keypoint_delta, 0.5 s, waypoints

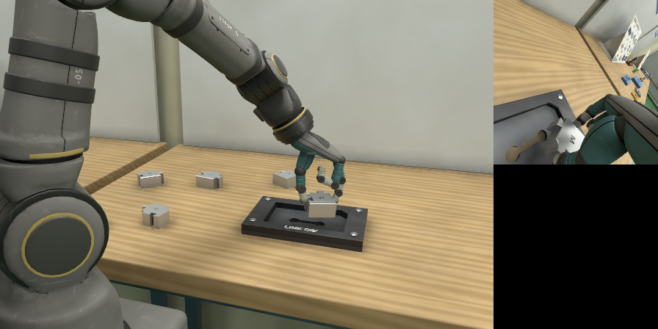R 119 275 673, -4 100 -4, 100 4 4, 24, tips 13 14 105, 13 65 106, 5 38 52. Base. Camera 341, 0 31 95, 100 0 0

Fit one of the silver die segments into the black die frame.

R520514496521502508487498484t501515498i502484497m500500500 B500500500
